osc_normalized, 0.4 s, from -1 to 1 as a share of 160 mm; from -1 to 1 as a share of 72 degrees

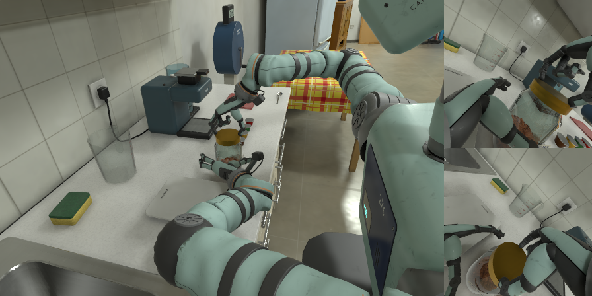R 416 -328 141, -3 3 -100, 100 7 -3, 40, tips 12 4 100, 13 75 100, 5 38 53. L 413 -302 77, 10 -98 -17, -99 -10 0, 81, tips 12 31 89, 18 -110 90, 3 -111 91. Camera 219 335 517, 26 -81 -52, -96 -28 -5

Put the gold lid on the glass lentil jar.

[-0.002, 0.002, -0.029, 0.000, 0.000, 0.000, 0.37, 0.000, 0.000, 0.000, 0.000, 0.000, 0.000, 0.000, 0.000, 0.000, 0.011, -0.105, -0.012, 0.000, 0.000, 0.000, -1.00, 0.000, 0.000, 0.000, 0.000, 0.000, 0.000, 0.000, 0.000, 0.000]
